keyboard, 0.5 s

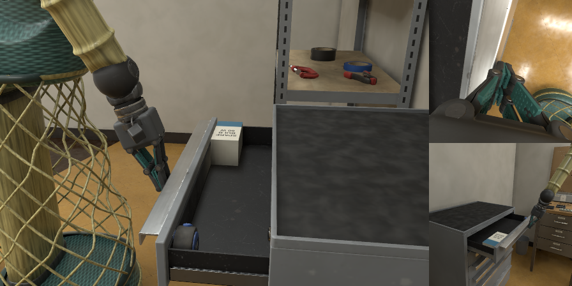R -111 388 780, 34 94 -5, -93 35 12, 0. Camera 1308, 0 37 93, 100 0 0

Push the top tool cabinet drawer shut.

> d72 f1 s10 l1 z5
